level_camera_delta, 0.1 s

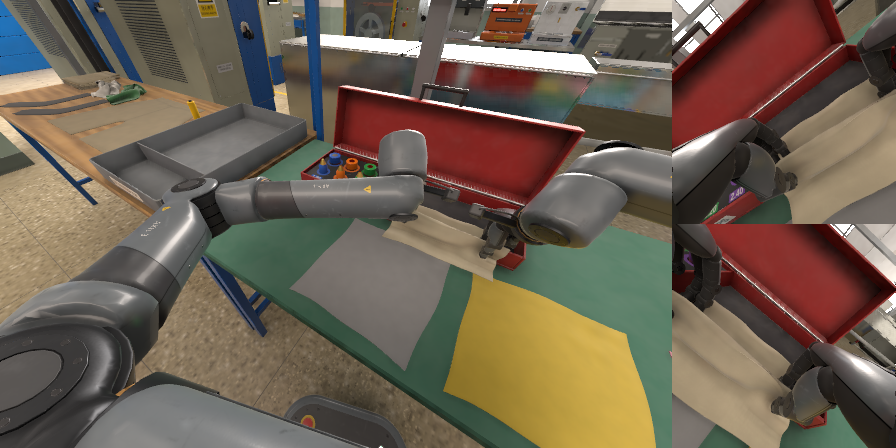R 328 387 305, -1 100 0, 51 0 86, 5, tips 17 33 125, 24 54 126, 6 54 125, -13 41 62. L 172 377 402, 0 100 -1, -50 -1 -87, 21, tips 19 -35 124, 26 -72 125, 6 -72 124, -13 -40 67. Base. Head 14 46. Camera 419, 0 72 70, 100 0 0

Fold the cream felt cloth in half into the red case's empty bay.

R501501500500500500495t501508499i499494499m500497499r500499501 L500506500500500500497t500497499i500500500m500500500r500500500
